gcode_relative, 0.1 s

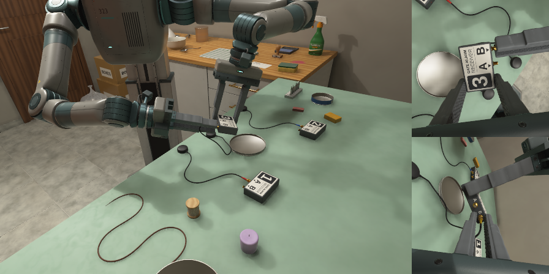R 543 352 112, -12 95 -27, 40 30 87, 15. L 477 391 103, 11 -27 -96, 12 -95 28, 54. Camera 1173 390 486, -84 -7 -54, -5 100 -6

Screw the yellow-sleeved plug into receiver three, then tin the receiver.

T1 G91 G1 X0.2 Y0.8 Z-0.4 A1.2 B-9.8 C2.9 S15.4
T2 G91 G1 X0.0 Y0.0 Z0.0 A0.0 B0.0 C0.0 S40.1
